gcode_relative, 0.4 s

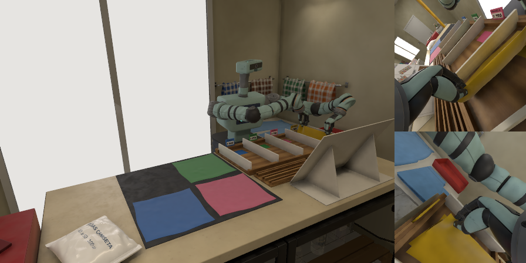R 366 230 76, 0 -1 -100, -3 100 -1, 0, tips 12 37 102, 17 47 104, 4 47 104. L 561 234 76, 0 -1 -100, -3 100 -1, 0, tips 14 -36 103, 18 -48 105, 4 -46 104. Base. Camera 1575 -1025 589, -87 38 -31, 41 91 -5

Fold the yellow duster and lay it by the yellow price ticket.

T1 G91 G1 X-0.8 Y15.6 Z-23.3
T2 G91 G1 X-1.2 Y15.9 Z-23.3
